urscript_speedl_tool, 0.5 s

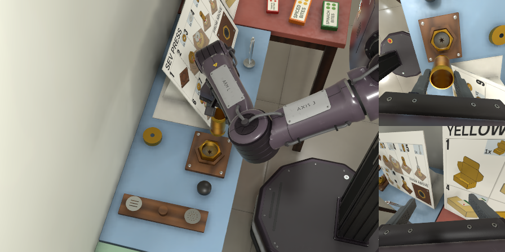R 190 1293 1431, -65 65 -40, -32 25 91, 110. L 97 1364 882, 0 100 1, -88 0 48, 47. Camera 1500, 1 85 53, 100 -1 0

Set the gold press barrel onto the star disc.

speedl(in_tool([0.000, 0.000, 0.000, 0.00, 0.00, 0.00]), a=5) # right
rq_move(0) # right
speedl(in_tool([0.112, -0.007, 0.000, 0.00, 0.01, -0.48]), a=5) # left
rq_move(161) # left
